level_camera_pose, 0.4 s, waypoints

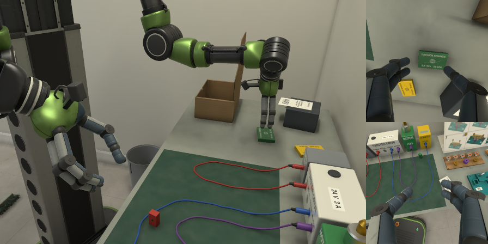R -122 292 403, 66 71 -26, -36 -1 -93, 56, tips 0 -37 145, 12 36 147, -12 36 147. L 278 426 877, 5 100 -2, 15 1 99, 67, tips 0 42 145, 12 -42 147, -12 -42 147. Base. Camera 504, 1 45 89, 100 -2 0
R470573351566571474464499407056t500500500i500500500m500500500 L570606469505600498515501599067t500500500i500500500m500500500 B500500500

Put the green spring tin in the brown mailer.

R469573351565571474464499407057i500501500m500501500 L573611473500600500516500599068t500501500i500499500m500499500
